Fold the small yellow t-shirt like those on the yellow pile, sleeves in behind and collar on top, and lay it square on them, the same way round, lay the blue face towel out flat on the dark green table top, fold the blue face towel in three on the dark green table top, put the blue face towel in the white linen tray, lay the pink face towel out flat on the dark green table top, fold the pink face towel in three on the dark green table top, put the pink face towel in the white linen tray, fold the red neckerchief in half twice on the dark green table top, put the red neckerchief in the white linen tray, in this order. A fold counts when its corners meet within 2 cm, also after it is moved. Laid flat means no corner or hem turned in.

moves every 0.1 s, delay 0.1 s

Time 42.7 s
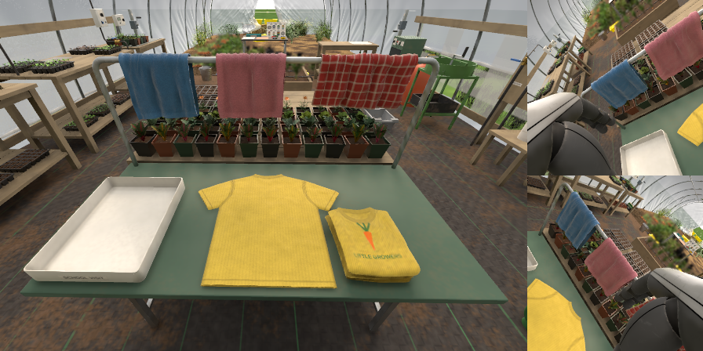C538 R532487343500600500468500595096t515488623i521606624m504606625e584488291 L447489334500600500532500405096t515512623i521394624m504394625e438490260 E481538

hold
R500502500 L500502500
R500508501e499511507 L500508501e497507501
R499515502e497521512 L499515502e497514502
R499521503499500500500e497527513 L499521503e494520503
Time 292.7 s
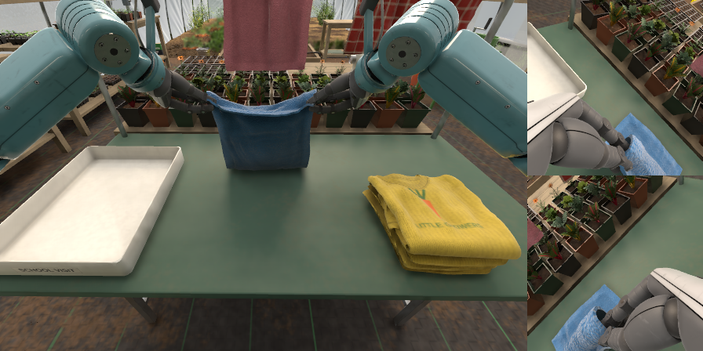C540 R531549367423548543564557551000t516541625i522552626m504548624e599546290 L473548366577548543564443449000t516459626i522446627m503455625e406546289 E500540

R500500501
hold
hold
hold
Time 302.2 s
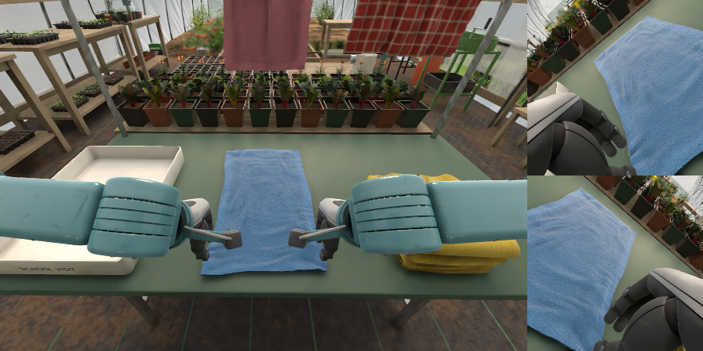C540 R531594307496600496510505599022t515528624i521566626m504566625e604551286 L476594307504600496510496401023t515472624i521435625m504434625e403549287 E500540

R497504500504491496500 L503504499503509504500
R499502500
hold
R500500500
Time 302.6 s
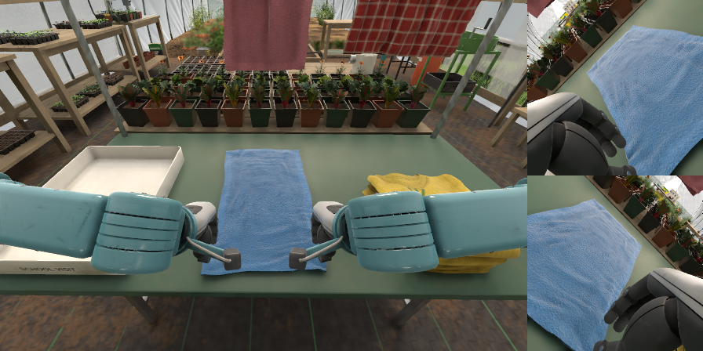C540 R530595307500600500500500600022t515528624i521566626m504566625e603551287 L477595307500600500500500400023t515472624i521435625m504434625e404549288 E500540

hold
R500503500501500500500t500496500i500503500m500503500 L500503499502500500500t500503500i500497500m500497500
R499508499502500500500 L500507498503500500500
R499513498505500500500t500497500 L501513497505500500500
R498518498507500500500e498510500 L501518495507500500500e504510501
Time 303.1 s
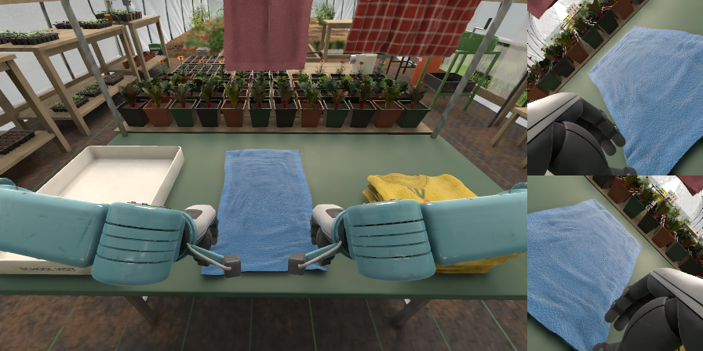C540 R530597307500600502500498600028t515525624i521568626m504568625e603552287 L477597307500600503500503400027t515474624i521432625m504432625e404550287 E500540

R498520497508500500500e497512500 L501520494508500500500
R498519497507500500500e497513499 L501520494508500500500
R498516497506500501500e497513498 L501517495506500500500
R499513498505500501500e498510499 L501512496504500500500
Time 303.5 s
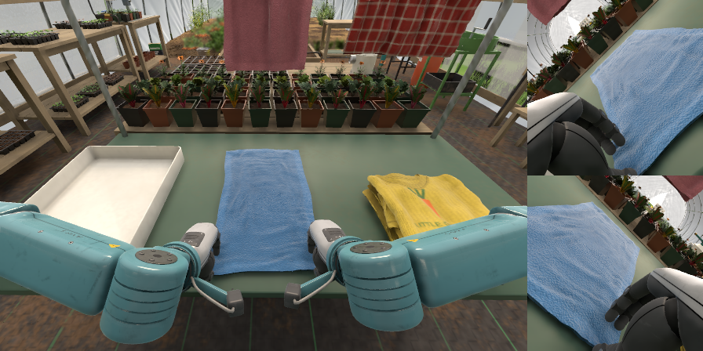C540 R529605307500599513500487599028t515525624i521568626m504569625e602558286 L478605305500599514500514401028t515475624i521432625m504431625e406556288 E500540

R499508499503500500500e498506500 L501507498503500500500
R500503500
R500500500
hold
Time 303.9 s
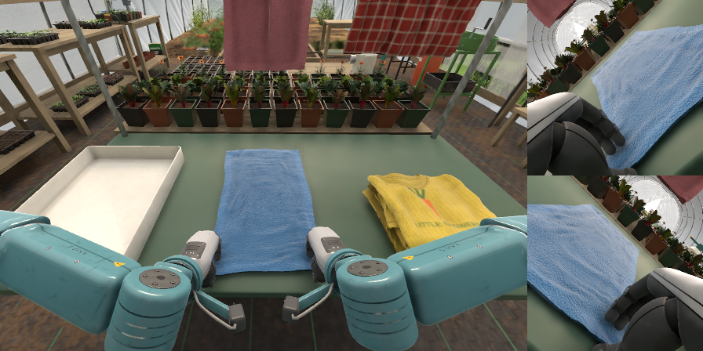C540 R529608306500599517500483599028t515525624i521568626m504569625e601560286 L478608304500598518500518402028t515475624i521432625m504431625e407558288 E500540

hold
R500500500
L500500500
R500501500 L500501500
R500502500 L500503500
R500502500 L500504501
R500502500
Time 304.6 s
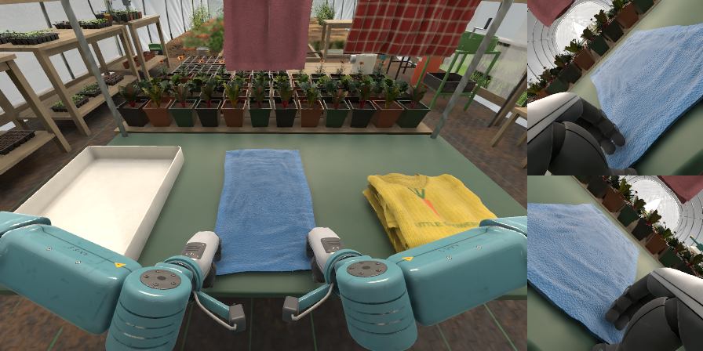C540 R529608306500599517500483599028t515525624i521568626m504569625e601561286 L478609304500598518500518402028t515475624i521432625m504431625e407559288 E500540

Lt500500501
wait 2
L499502500
Lt501501500
R500501501t500499500 L499501500
hold
L500501501
hold
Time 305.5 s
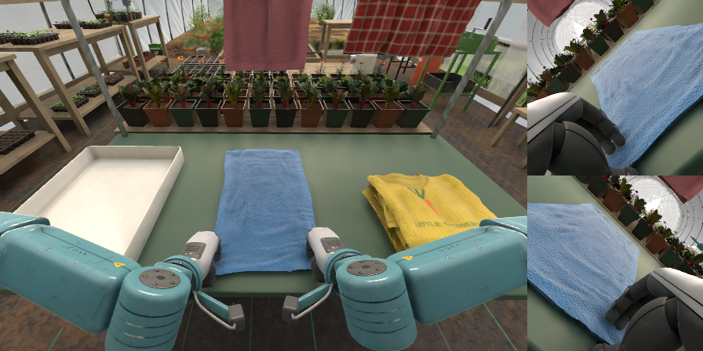C540 R529608306500599517500483599029t515525624i521568626m504569625e601561286 L478608304500598518500518402028t516475624i521432625m504431625e407559287 E500540

R500501500 Lt500502501
Rt501502501i500496500m500497500 Lt500498500i500502500m500503500
R500501501t500504500i500493500m500495500 L500501501t500495500i500504500m500505500
R500501502t500505500m500495500 L500501502m500505500
R500500504t500506500i500493500m500495500 L500501503t500495500i500504500m500505500
R500500504t500505500i500493500m500495500 L500500504t500496500i500504500m500505500
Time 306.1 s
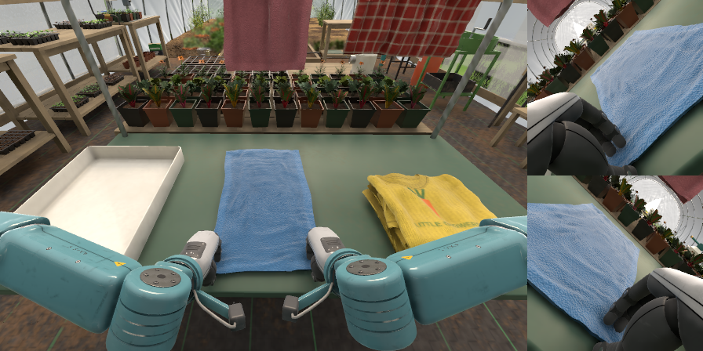C540 R529608307500599516500484599021t515527624i521563626m504564625e601561286 L478609305500598518500518402021t516472624i521435625m504436625e407559287 E500540

R500500503t500504500i500493500m500495500 L500500504t500496500i500504500m500505500
R501499503t500505500i500493500m500495500 L500500503t499496500i500504500m500505500
R501499503t500505500i500493499m500495500 L500500502t499496500i500504500m500505500
R500500503t500505500i500492499m500494500 L500500503t500495500i500504500m500505500
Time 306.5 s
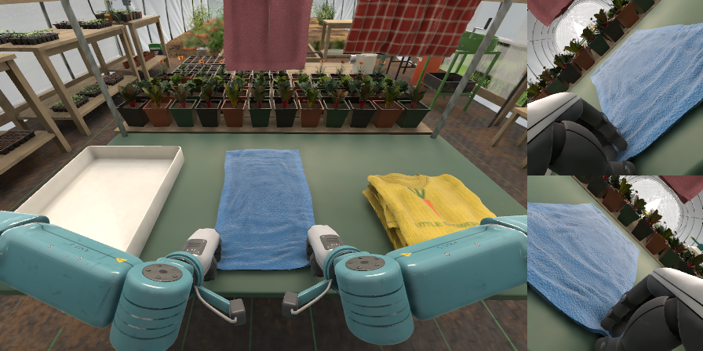C540 R529608308500599517500483599009t515533625i521555626m504559626e602560286 L478609306500598518500518402012t516467624i521439625m504442625e406559287 E500540

R499501503t500506500i500493498m500494500 L500500503t500495500i500504500m500506500
R500501503t500507499m500494499 L500500503t500495500i500504500m500506500
Rt500503499i500497499m500494499 L500501502t500495500i500505500m500506500
Rt500507498m500498499 L500502501t500494499i500505500m500506499
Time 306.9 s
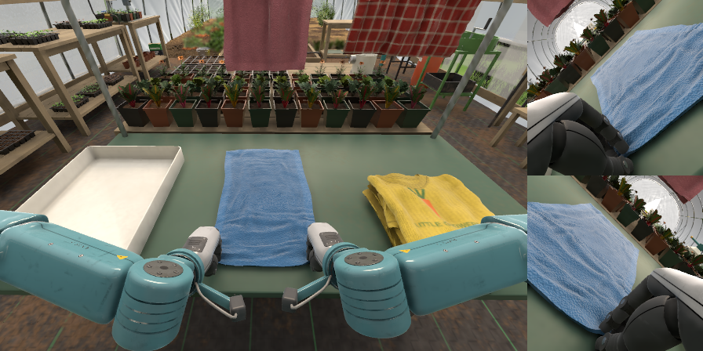C540 R529608309500599517500483599002t515534626i521550626m504552626e602560286 L478609307500598518500518402001t515462625i521444625m504448626e406558287 E500540

Rt501518494i499490496m500497498 Lt500493499i500505500
R500501500t503530488i498483492m501493495 Lt500494499i500505499
Rt504538482i497477488m501490494 Li500506499
Lt500494499
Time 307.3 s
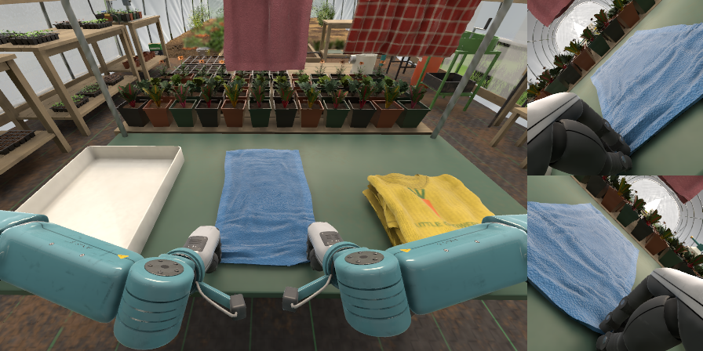C540 R529608309500599517500483599000t514537625i521550625m504548623e602560286 L478609308500598518500518402000t515459625i521448626m504452626e406558287 E500540

R499501501t506529485i498481490m500493496 Lt501488495i499509496m501505497
Lt503475489i498516493m501509495
R500501500 Lt505466482i497522489m502512493
L500501500t506467483
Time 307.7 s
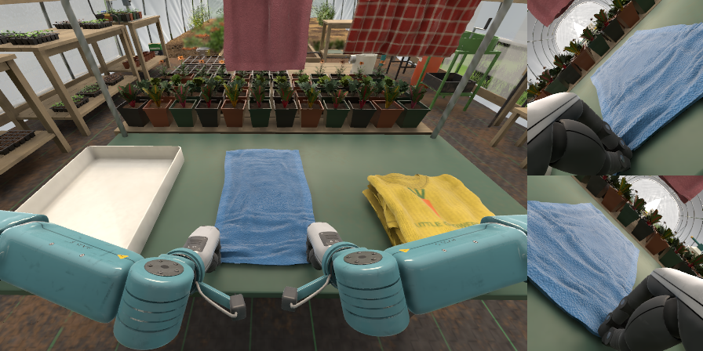C540 R529609309500599517500483599000t512544623i521546624m505549624e602560286 L478609308500598518500518402000t513457624i521452625m504454624e406558287 E500540

Lm502509495
R500500500
R500499500t506527486 L500500500t506470485i498519490
R500495500t505518492i499490495m500498498 L500496500t504481490i498511494m500503497
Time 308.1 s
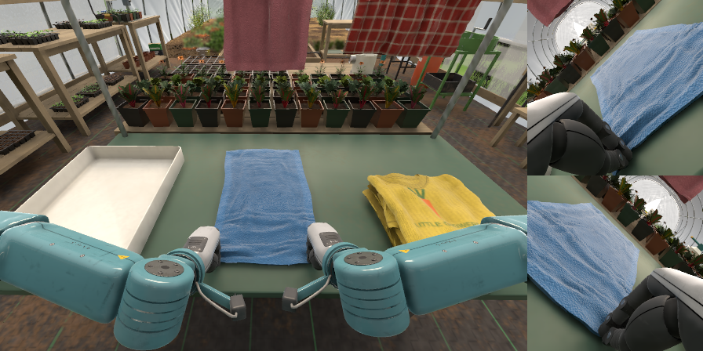C540 R529609309500599517500483599000t512544623i521546624m504549624e602560286 L478609307500598518500518402000t513455624i521453625m505454625e406559287 E500540

R500491501t503498499i500506500m500509500 L500492501t502501498i500494500m500491501
R500489504497500500500t503485502i500518501m500511501 L500489504496500500500t502516501i501485500m499483501
R500489507493500500500t502483502i500518502m500514502 L500488508492500500500t502517501i503484501
R500492511490500500500i500514501m500510502 L500491512490500500500t501514501i501488500m499487500
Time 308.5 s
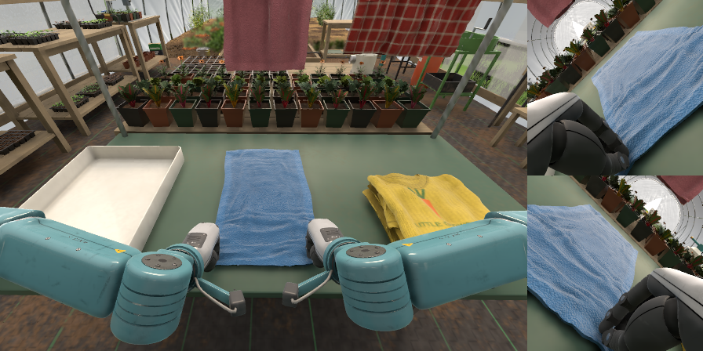C540 R529606310500599515500485599000t514541623i521553625m504556624e602559286 L478606308500599516500516401000t514459623i520445625m505446625e406557287 E500540

R500495513490500500500m500506501 L500495514490500500500
R500499510493500500500t500498500 L500499512492500500500t500502500
R500501507496500500500 L500501507495501499500m500499500
R500501504498500500500 L500500503
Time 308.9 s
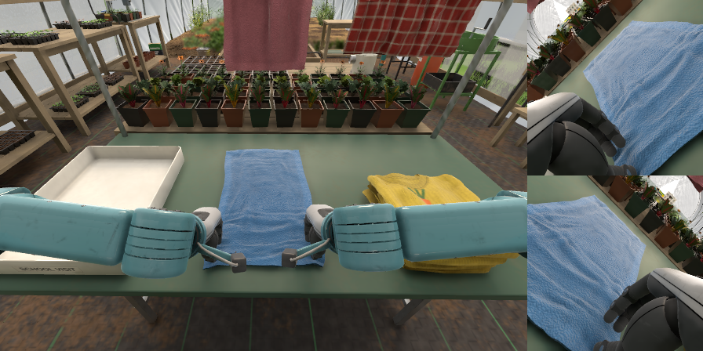C540 R529603314500600502500498600024t515527624i522566626m504566626e603555286 L478604313500600502500502400024t515472624i521433625m504434625e405553287 E500540

L500500501500500500500
hold
hold
hold
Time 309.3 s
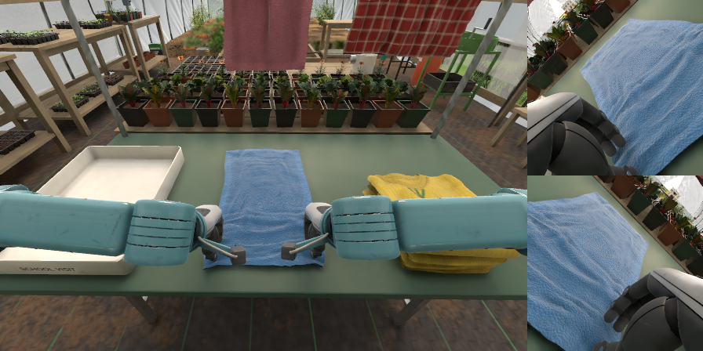C540 R529604315500600500500500600024t515527624i521567626m504566626e603555287 L478604313500600500500500400024t515473624i521433625m504433625e404553287 E500540

hold
L500501500
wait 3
R500502499 L500502499
R500505498 L500505499
